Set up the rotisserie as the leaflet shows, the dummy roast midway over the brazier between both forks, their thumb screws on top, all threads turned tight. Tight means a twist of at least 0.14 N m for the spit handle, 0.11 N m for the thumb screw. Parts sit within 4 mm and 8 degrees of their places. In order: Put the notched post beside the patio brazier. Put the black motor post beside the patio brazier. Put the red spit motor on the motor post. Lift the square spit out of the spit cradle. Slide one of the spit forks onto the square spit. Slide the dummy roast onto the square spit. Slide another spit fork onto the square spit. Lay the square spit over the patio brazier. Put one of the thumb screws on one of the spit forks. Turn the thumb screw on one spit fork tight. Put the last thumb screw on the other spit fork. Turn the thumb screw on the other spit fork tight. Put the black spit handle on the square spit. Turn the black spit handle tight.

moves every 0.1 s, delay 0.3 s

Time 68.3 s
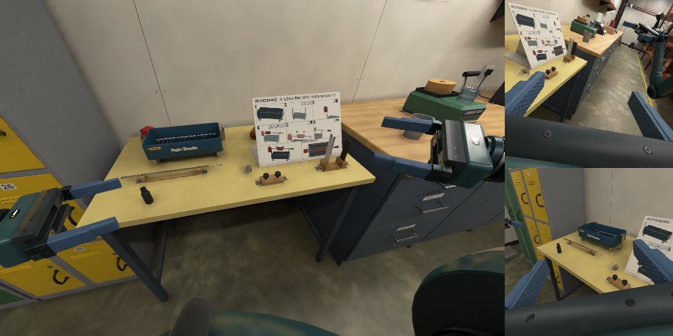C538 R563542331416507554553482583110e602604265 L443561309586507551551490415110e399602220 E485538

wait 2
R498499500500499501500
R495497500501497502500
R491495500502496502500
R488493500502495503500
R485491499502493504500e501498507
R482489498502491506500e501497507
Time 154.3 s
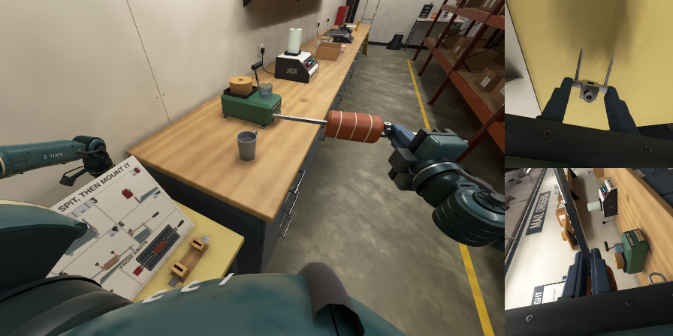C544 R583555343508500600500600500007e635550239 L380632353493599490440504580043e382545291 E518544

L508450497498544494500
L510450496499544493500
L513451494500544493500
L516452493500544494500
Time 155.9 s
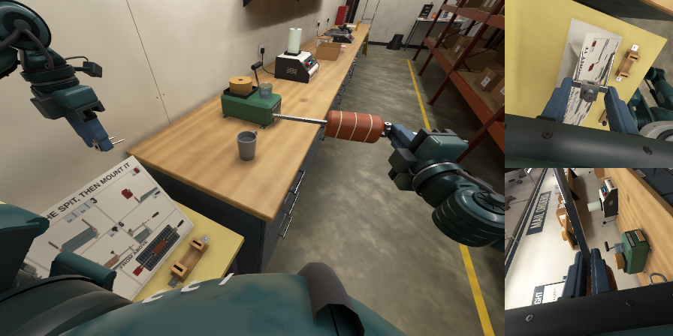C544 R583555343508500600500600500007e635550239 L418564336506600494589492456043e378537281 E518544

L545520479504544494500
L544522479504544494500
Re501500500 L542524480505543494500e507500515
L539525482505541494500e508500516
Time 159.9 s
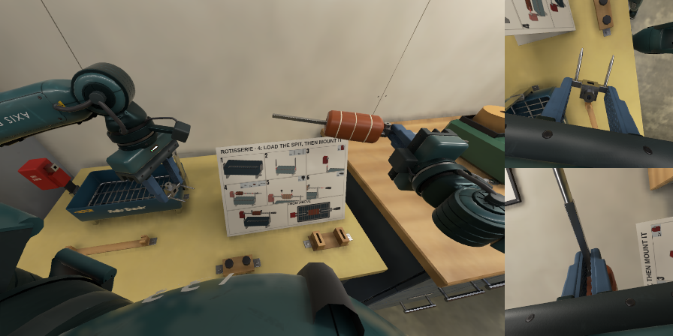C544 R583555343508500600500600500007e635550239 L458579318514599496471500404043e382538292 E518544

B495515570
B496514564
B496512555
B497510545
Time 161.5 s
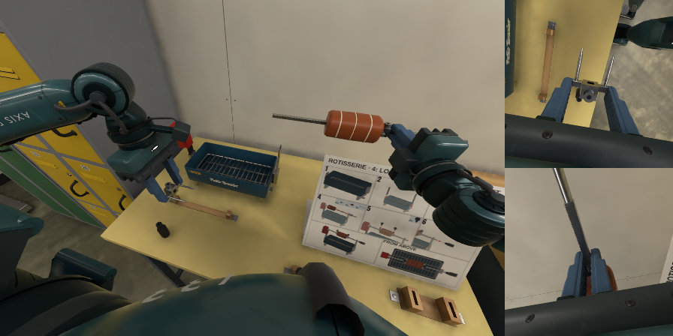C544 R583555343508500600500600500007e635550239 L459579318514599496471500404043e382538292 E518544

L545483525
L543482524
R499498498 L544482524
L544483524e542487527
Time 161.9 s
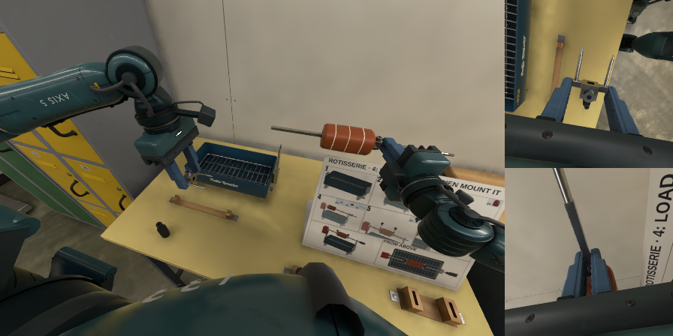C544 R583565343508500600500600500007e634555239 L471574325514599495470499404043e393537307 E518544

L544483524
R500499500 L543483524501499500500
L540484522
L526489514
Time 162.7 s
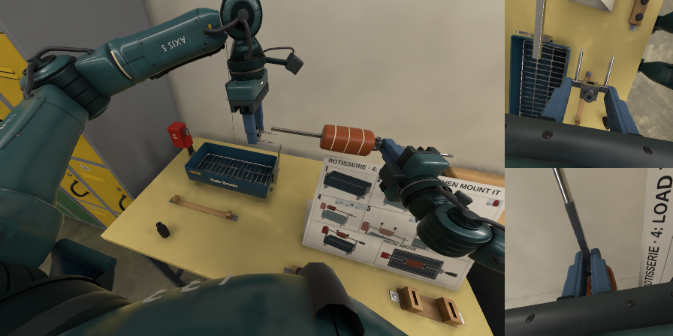C544 R583565343508500600500600500007e634555239 L506560345513599495471499404043e429529329 E518544

L507500520
L513502536500501499500
L514511538
L511519531
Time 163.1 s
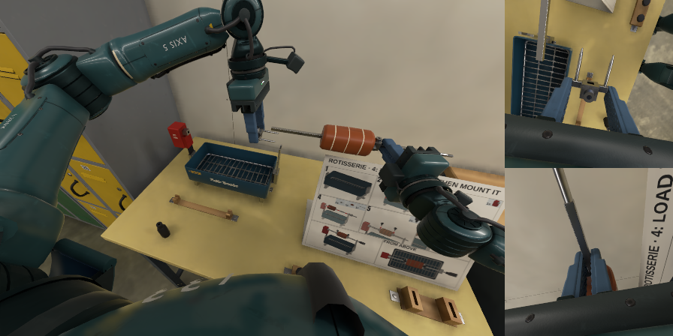C544 R583564343508500600501600500007e634555239 L506560345514599496471500404043e429529329 E518544

L505514517
L501505505
L500500500
hold
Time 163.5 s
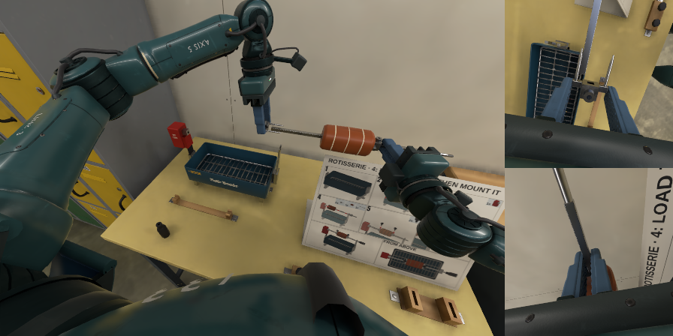C544 R583565343508500600501600500007e634555239 L511564358515599495471499404043e438531331 E518544

hold
L502500499
L503500499
L505500499499501500500
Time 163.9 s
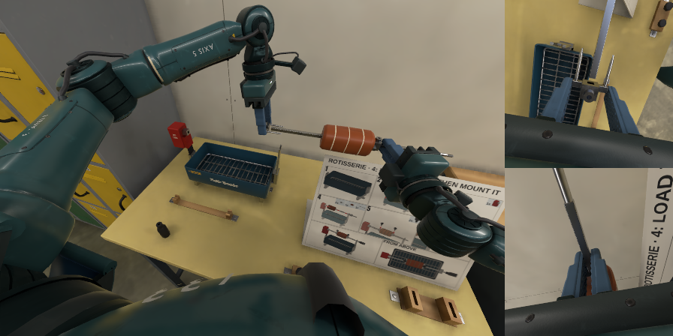C544 R583565343508500600501600500007e634555239 L512566361515599496471500404043e438531331 E518544

L506500498
L506500497500500500500
L506500498
L504500499
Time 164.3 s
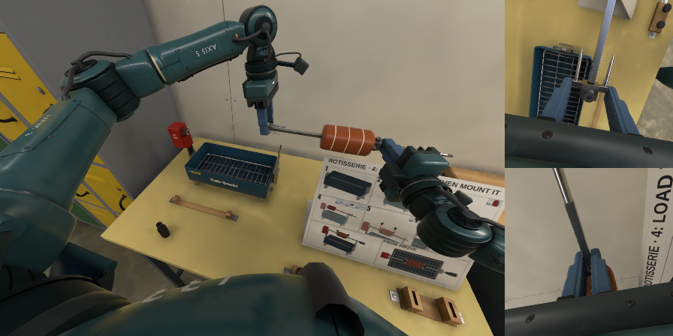C544 R583564343508500600501600500007e634555239 L513566361515599495470500405043e440531332 E518544

hold
hold
hold
L516499494
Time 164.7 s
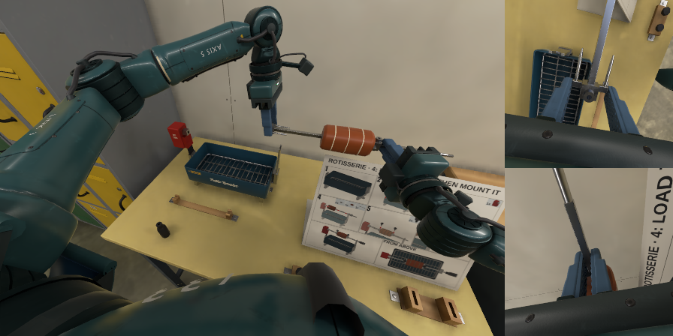C544 R583565343508500600501600500007e634555239 L515566360515599495470500405043e442531332 E518544

L533499489
L542499486
L541499487
L540499487
L538499488
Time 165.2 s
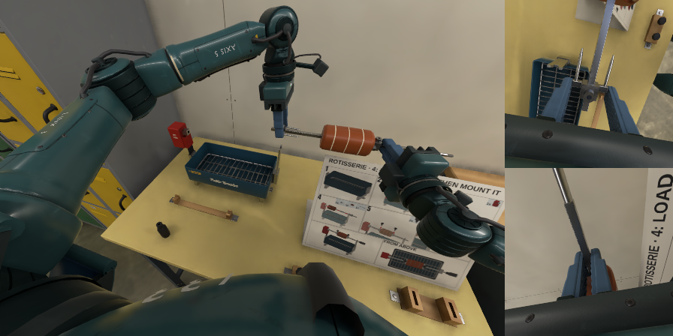C544 R583565343508500600501600500007e634555239 L525566358515599495470499405043e447531332 E518544

L526500492
L513500496
L506500498
L505499498
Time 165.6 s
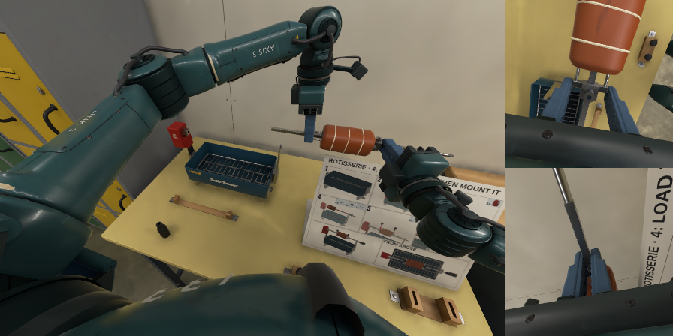C544 R583565343508500600501600499007e634555239 L541566352514599495470499405043e463529331 E518544

L504499498
L502500499
hold
hold
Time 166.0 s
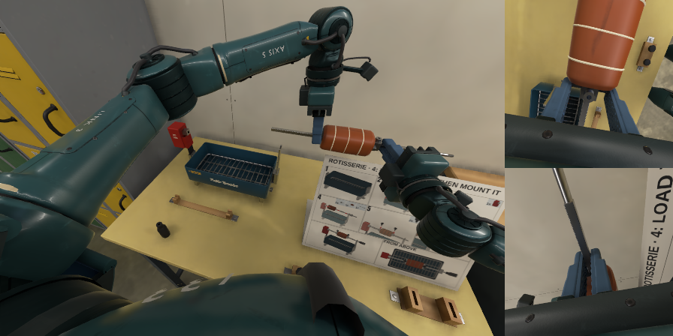C544 R583565343508501600501600499007e634555239 L544566352515599495470499405043e467529330 E518544

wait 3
L501500500
hold
hold
L500500499
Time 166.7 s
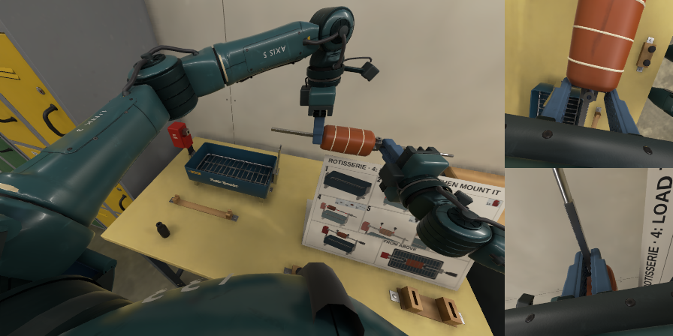C544 R583565343508501600501600499007e634555239 L544566352515599495470500405043e467529330 E518544

L500500499500500500520
hold
hold
hold
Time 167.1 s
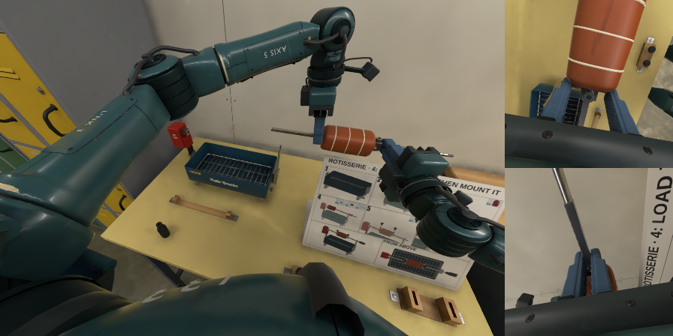C544 R583565343508501600501600499008e634555239 L545566351515599495470500405043e467529330 E518544

L499497500
L497483501
L493469503501498500496
L481470510503489499500
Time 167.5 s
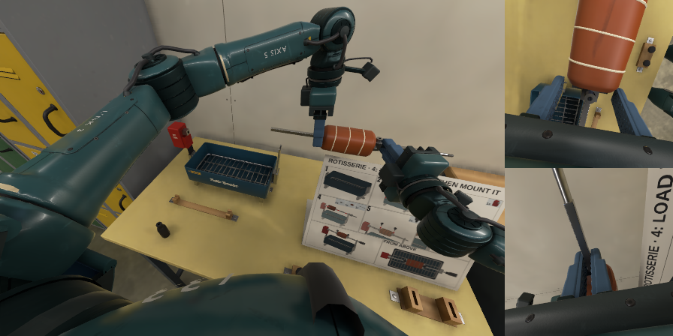C544 R583564343508500600501600500008e634554239 L545566351515599495470499405063e468529330 E518544

L467480519504480498493
L458491525505476497500
R497498498 L455500527505475496497
R485492487 L455506526505475495500
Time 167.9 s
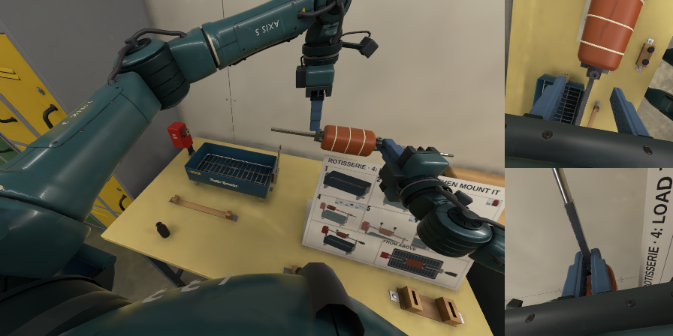C544 R583565343508500600501600500008e634555239 L539555355516599499481502402055e464524330 E518544

R470487477 L455508526504474494496
R457490482e491507528 L455509525504475493500
R451497495 L455510526504476493496
R449502506 L455511527504476492500
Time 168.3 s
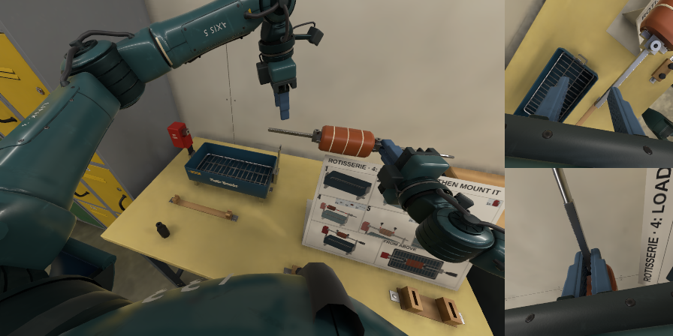C544 R579563339508500600501600499008e634555239 L519556366520597514519510402048e445525331 E518544

R449506513501499502500 L455512527504476491500e459508487
R451509517 L456511525503476490500e461509485
R454511519 L457511525503477490500
R456512522e461513535 L457512526503477489500
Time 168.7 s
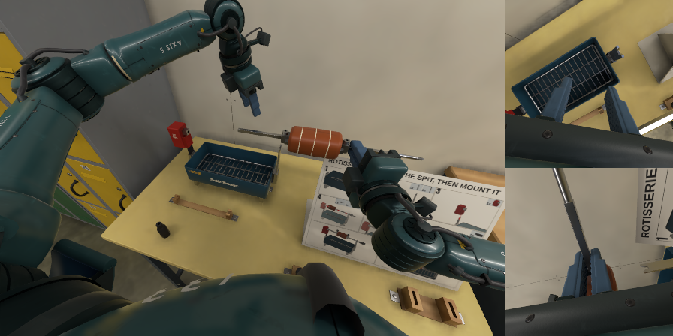C544 R561562337509501600501600499008e626560256 L503559376524594526550511414044e426530328 E518544

R457513525e461510531 L460511523503479489500
R458514527501498501500 L474507514502487493500
R460516529 L491502505
R464517531
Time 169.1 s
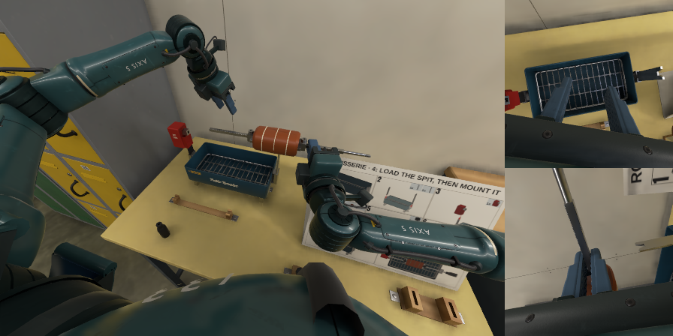C544 R538568347509500600500600500008e609568274 L481565388527587541581503441044e411534321 E518544

R467518534501499502500e462505516 L501500499500500500500
R470520537
R476520539
R486522542
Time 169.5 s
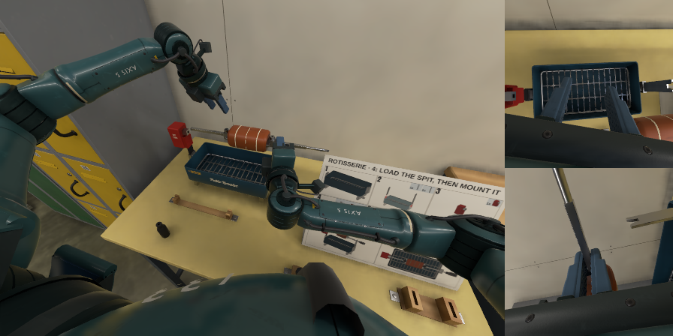C544 R523574359508500600501600500008e591572284 L477566391527586544585500447044e406536319 E518544

R495521541
R500513525
R501505509
hold
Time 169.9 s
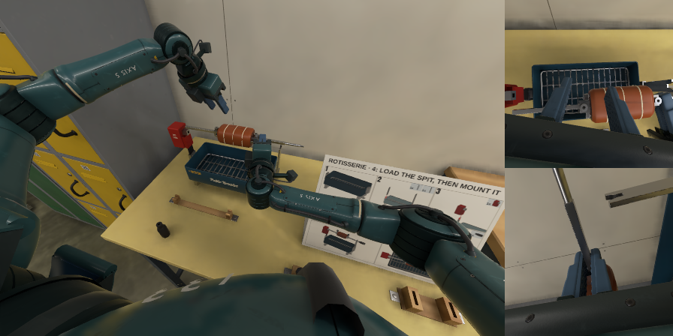C544 R513584376507500600500600500008e575574289 L477566391527586544585500447044e406536319 E518544

hold
hold
hold
hold
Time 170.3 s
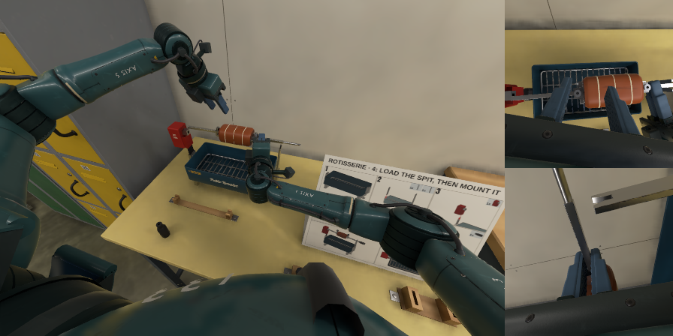C544 R513588382507500600500600500008e572574289 L477566391527586544585500447044e406536319 E518544

R501498500
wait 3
L496499483502500498500
L492499466505500497500
L489498459506500497500
L489498459505500496500
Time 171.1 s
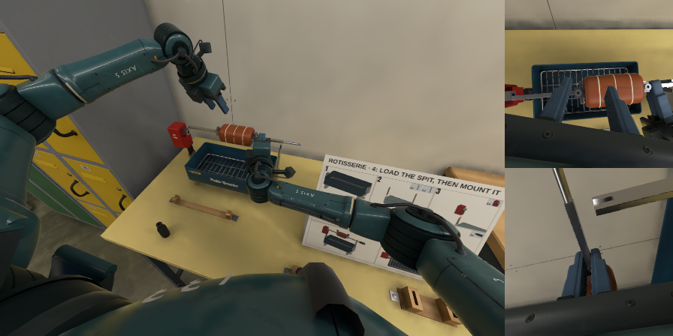C544 R513587383507500600500600500008e572574289 L476566390528585544585500447044e406536318 E518544

L490499460505500496500
L491499462505500497500
L494499475503500498500
hold
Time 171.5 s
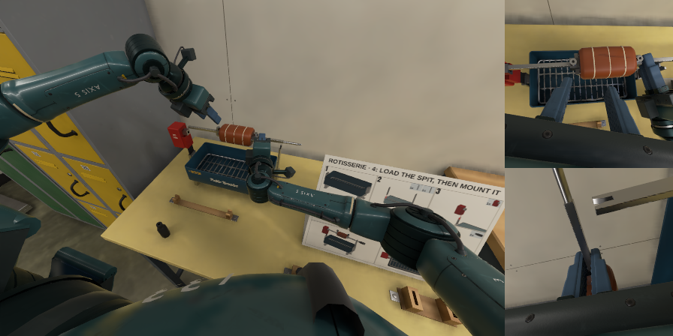C544 R513587383507500600500600500008e572574289 L472566373532580551585500447044e394538308 E518544

hold
hold
R500498499
hold
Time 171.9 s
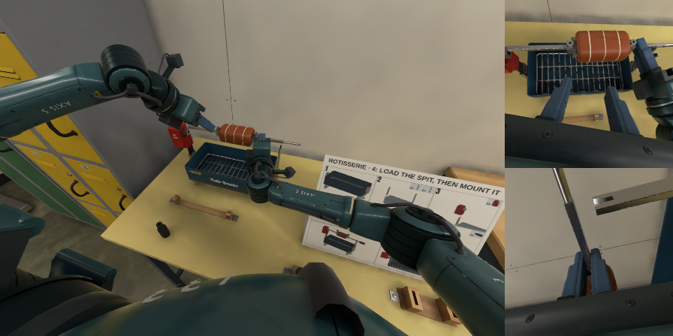C544 R513587383507500600500600500008e572574289 L470566365534577554585500447044e387538299 E518544

L500499500
hold
L499499500
hold
hold
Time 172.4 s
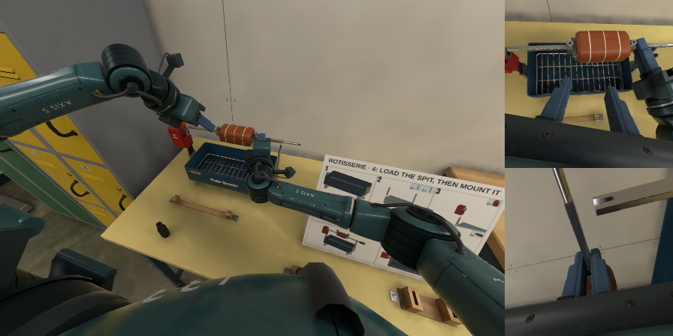C544 R513587382507500600500600500008e572574289 L470566365534577554585500447044e387538299 E518544

hold
R497505500501501501500
R495512500501502501500
R495514500
R498511500
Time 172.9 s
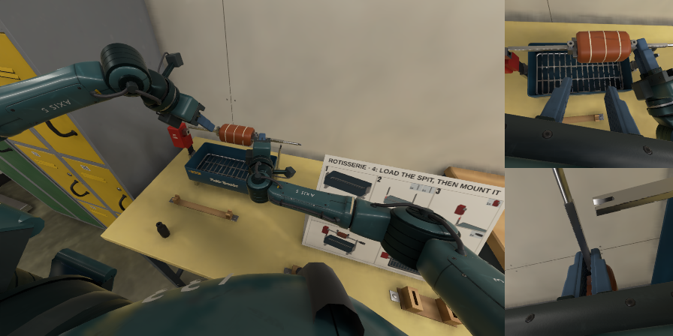C544 R513587382507500600500600500008e572574289 L470565365534577554585500447044e387538299 E518544

R499506499e497500501
R499501499
hold
hold
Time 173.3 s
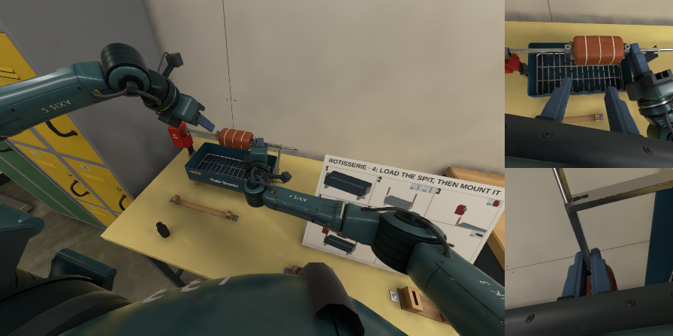C544 R512592383509500600500600500008e568577288 L470565365534577554585500447044e387538299 E518544

R500499500
R499499500500501500500
R496499501
R494499501501500501500
R494499501
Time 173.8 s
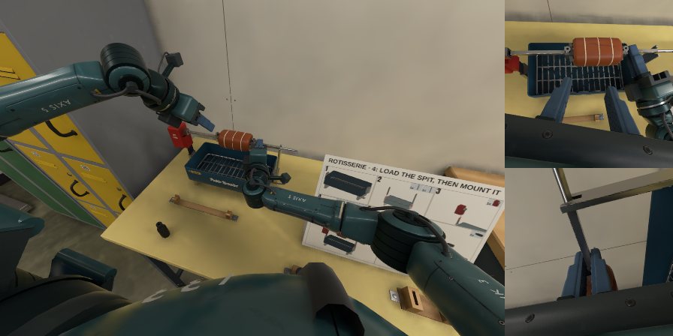C544 R511593383509500600500600500008e568576289 L470565365534577554585500447044e387538299 E518544

R494498501
R497498501
hold
hold
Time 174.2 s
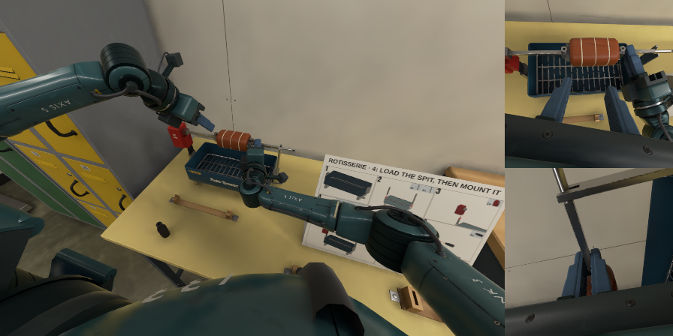C544 R509594383509500600502600500008e565576289 L470565365534577554585500447044e387538299 E518544

R497500501
R494501502501500502500
R493503501501500503500
R494503501501500503500
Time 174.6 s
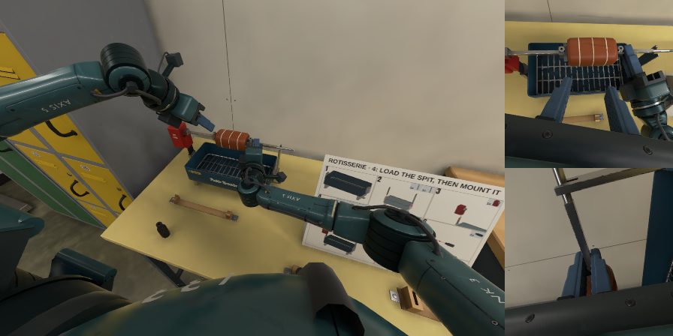C544 R508594384509500600501600500008e564576289 L470565365534577554585500447044e387538299 E518544

R497502501
R499500500501500502500
hold
hold
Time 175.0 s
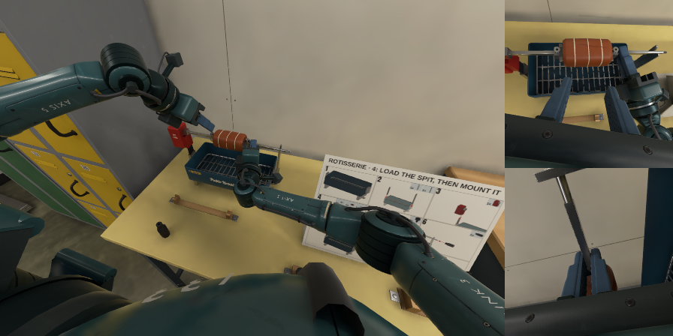C544 R506595385509500600499600501007e561577289 L470565365534577554585500447044e387538299 E518544

R500501500500500500522
hold
hold
hold
R500500496 L503502498
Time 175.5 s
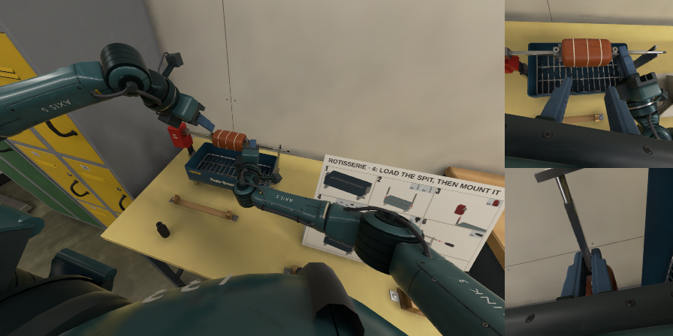C544 R506595385509499600499600501013e560577289 L470565365534577554585500447044e387538299 E518544

R499500480 L514511487496497500500
R500498465499500501500 L526522475492495500500
R514487465496501501500e533501496 L533526470491494501500e520500524
R530476472493501500500e544491498 L534527469490493501500
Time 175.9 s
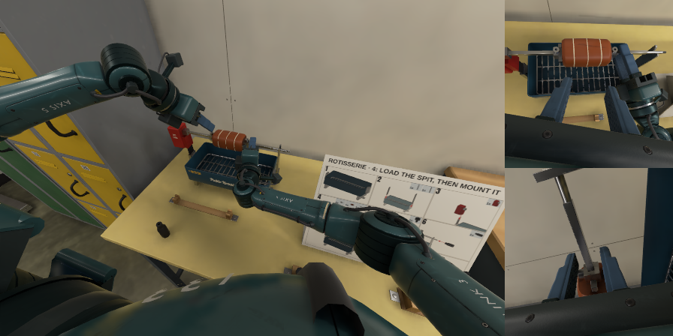C544 R506595384509499600499600501030e561577289 L470566364534577554585500447044e387539300 E518544

R541474476492501500500e551488495 L533527469490493501500
R544479475492500501500e550489490 L532527469491493501500
R545481473492500501500e550488486 L532527469491492501500
R546482472492501501500e548487482 L532527469491492501500
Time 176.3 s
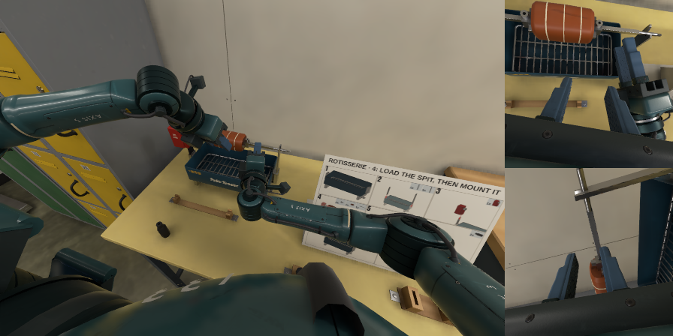C544 R509591372509503600498600497030e574577287 L482575355529583548589495454044e395539309 E518544

R546484472492501500500e545487479 L532527470491493501500
R547485472491501500500e545484476 L532527470491493502500
R547486472491501501500e543482473 L532527469491492502500
R547486472492501501500 L533526470491492502500
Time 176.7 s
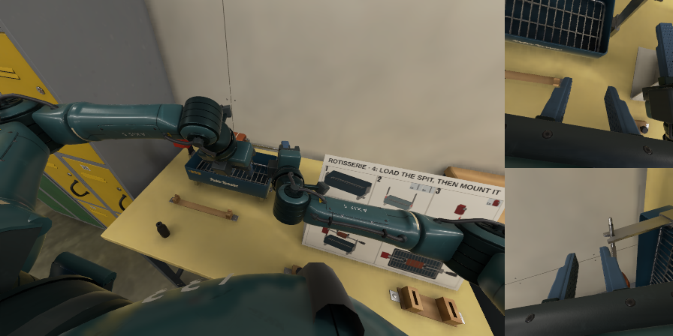C544 R528582360509516598497599485030e596573281 L496586341524589539593490466044e410542321 E518544

R547486471492500500500 L533526470491492502500
R547487471491500500500 L533526469492492502500
R547488471491501501500 L533526469492492502500
R546488471491501501500 L532526470492492503500
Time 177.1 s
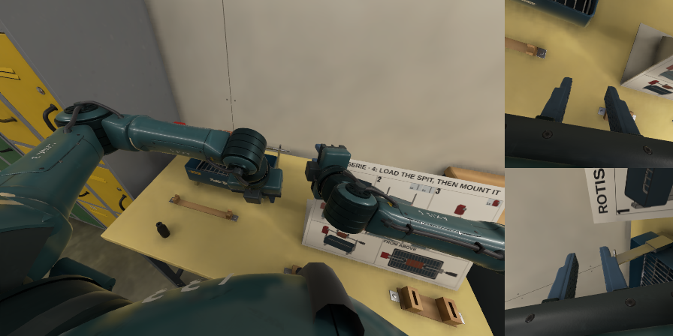C544 R547576348510528595495596472030e614566270 L510598328518594529597489478044e430549329 E518544

R546488471491500500500e528470444 L532526469492492503500
R546488471491500500500e522469440 L532526469493492503500
R546488471491501501500 L532526470493492503500
R546489471492501501500 L532525470493492503500
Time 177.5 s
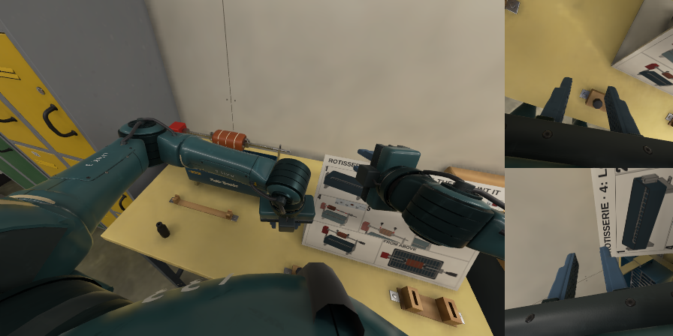C544 R570570334510542590494591459030e630556250 L527612314510598517599491493044e451558331 E518544

R546489471492501501500 L533526469493492503500
R546489471491500501500 L531523472493492503500
R547489471491500501500 L519514482496495502500
R542491473492500501500 L506504494
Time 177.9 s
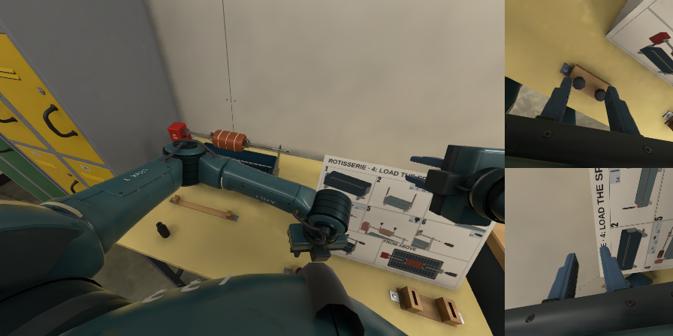C544 R590565321510553584493585448030e638544222 L541623300503600507600496507044e469568325 E518544

R525494483495500500500
R509498495
hold
hold
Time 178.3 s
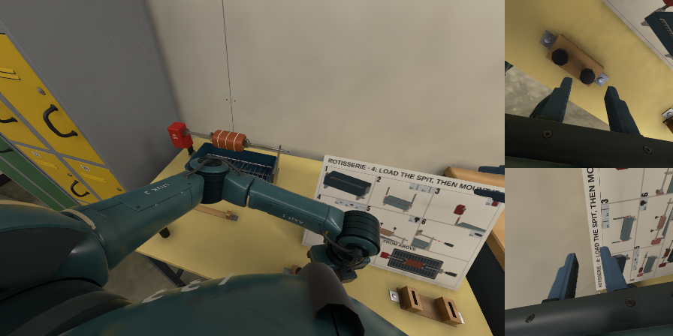C544 R610560308510563577492578438030e634537199 L549630292500600501599500514044e479573320 E518544

L500500500
hold
R499501500 L500501501
hold
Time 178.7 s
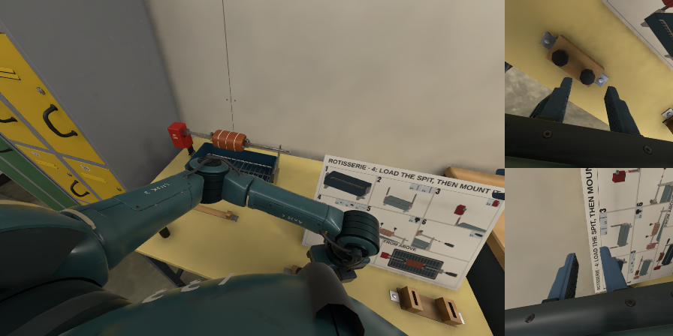C544 R613559307510564576492577437030e634537196 L549630292500600501599500514044e479573320 E518544

L500501500
hold
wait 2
L499513499499502500494
L499526498499503500491
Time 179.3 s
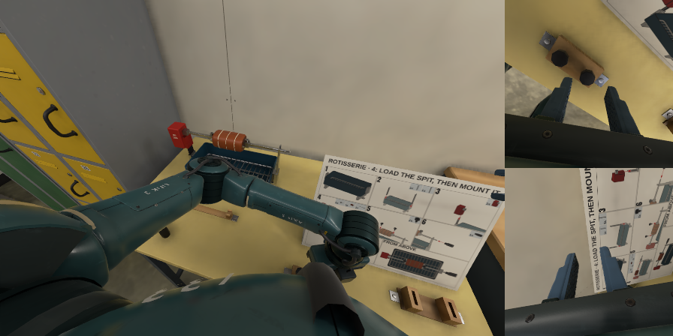C544 R612560307510564576492577437030e634537197 L549630293500600501599500514044e479573319 E518544

L499527499500502500500
L500519499
L500510500
hold
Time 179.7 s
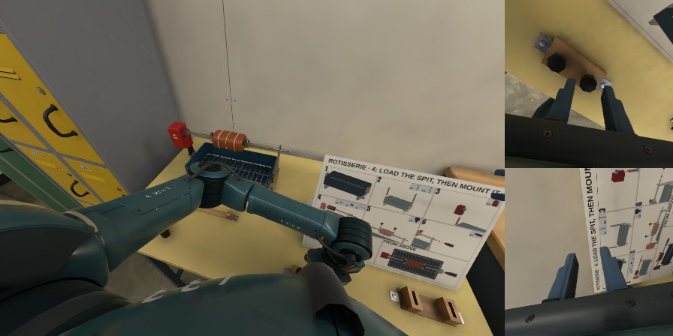C544 R612560307510564576492577437030e634537197 L549637292500600500599500511035e479575318 E518544

hold
L500500500500500500465
hold
hold
hold
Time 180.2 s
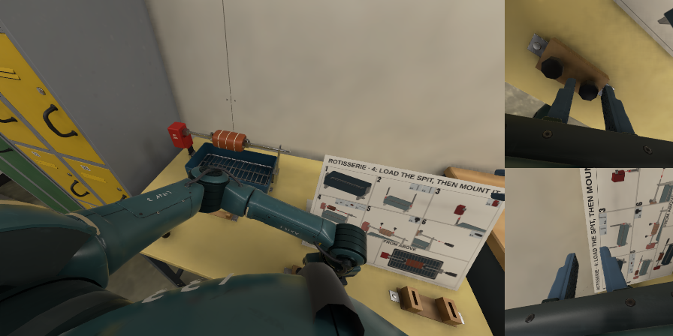C544 R612560307510564576492577437030e634537197 L549641292500600500599500511035e479577317 E518544

hold
hold
hold
hold
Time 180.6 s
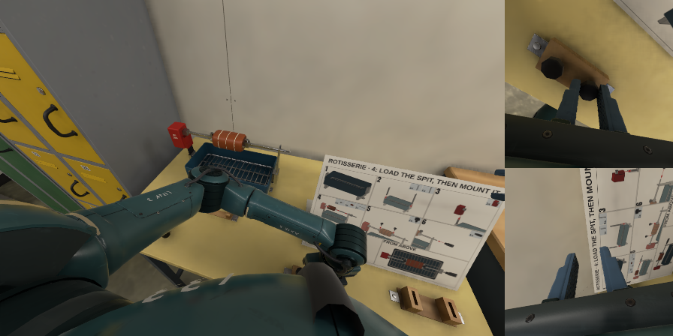C544 R612560307510564576492577437030e634537197 L549641292500600500599500511023e479577317 E518544

L500490500
L498479499500499500500
L489470494500493500500
L478464492500487500500
L470463502500483501500
L466466516500483501500
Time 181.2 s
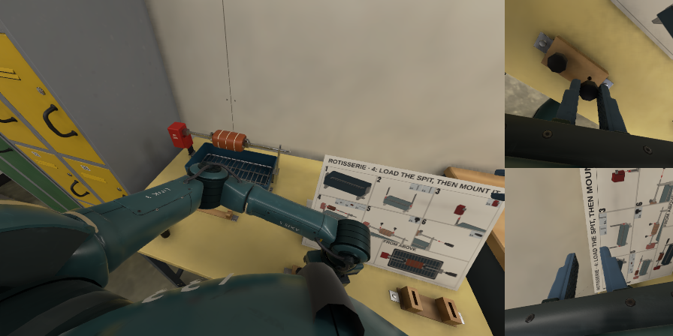C544 R612560307510564576492577437030e634537197 L548635292500600500599500513023e478576318 E518544

L464468527500483501500
L465471531499483501500
L466472534499482501500
L466473535500482501500e459481510
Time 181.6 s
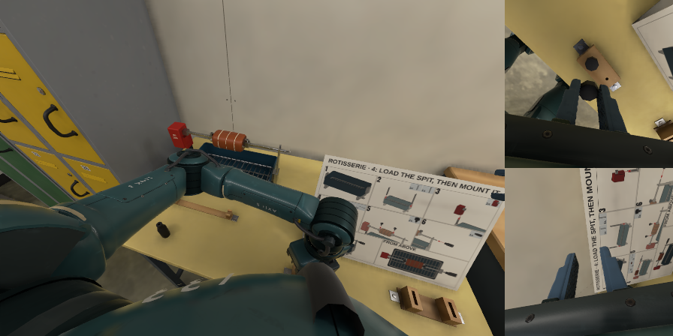C544 R612560307510564576492577437030e634537196 L535620294501600501593499536023e468572324 E518544

L467475536501483500500e460483506
R500500500 L468476537500483500500e460484503
L468477538500483501500
L469477539500483501500
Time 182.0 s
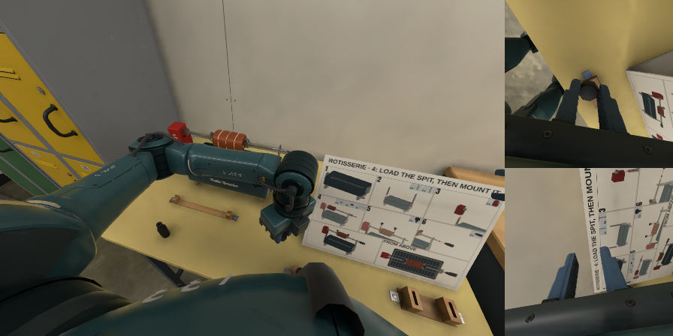C544 R612560307510564576492577437030e634537196 L522609307500600500582500557023e451565329 E518544

L469478540500483501500e466480497
L469479540500483500500e468475496
L470480541500483500500e471478495
L471481541500483500500
